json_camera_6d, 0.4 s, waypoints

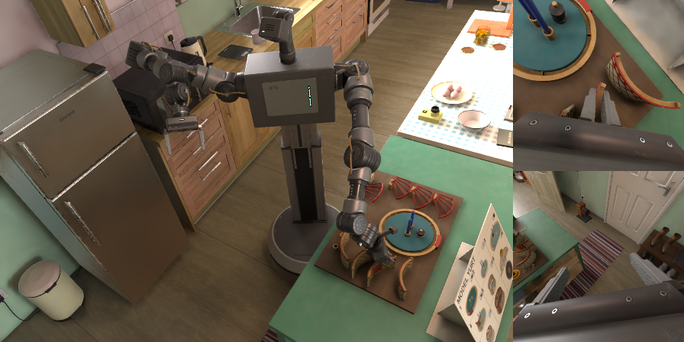R -256 -78 1420, 17 98 -10, -96 14 -24, 110. L 507 332 1487, 61 54 58, 5 70 -71, 11. Base. Camera 1437, -15 -70 -70
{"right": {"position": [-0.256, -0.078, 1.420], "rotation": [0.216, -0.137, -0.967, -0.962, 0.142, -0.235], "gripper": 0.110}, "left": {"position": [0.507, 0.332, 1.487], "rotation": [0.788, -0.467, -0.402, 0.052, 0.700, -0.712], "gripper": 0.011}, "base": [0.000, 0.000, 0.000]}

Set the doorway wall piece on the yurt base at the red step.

{"right": {"position": [-0.256, -0.078, 1.420], "rotation": [0.216, -0.138, -0.967, -0.962, 0.141, -0.235], "gripper": 0.110}, "left": {"position": [0.508, 0.303, 1.461], "rotation": [0.791, -0.405, -0.458, -0.042, 0.711, -0.702], "gripper": 0.000}, "base": [0.000, 0.000, 0.000]}
